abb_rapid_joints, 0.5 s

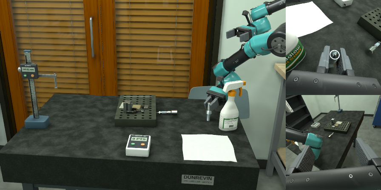R joints 19 5 108 78 48 64, 549 -334 1194, 76 62 -20, 63 -78 -2, 94. L joints -30 59 84 94 -83 131, 655 21 936, 51 75 -42, 83 -56 -1, 20. Camera 671 1413 1538, 20 -91 -38, -98 -21 0
T_ROB_R: MoveAbsJ [19.1,5.2,107.6,77.9,48.3,63.9], vmax, fine, tool0;
T_ROB_R: g_MoveTo 94.0;
T_ROB_L: MoveAbsJ [-29.6,59.1,83.5,93.8,-83.0,130.6], vmax, fine, tool0;
T_ROB_L: g_MoveTo 19.6;

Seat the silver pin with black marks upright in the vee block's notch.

T_ROB_L: MoveAbsJ [-30.3,56.3,83.4,94.5,-83.3,127.5], vmax, fine, tool0;
T_ROB_L: g_MoveTo 0.0;
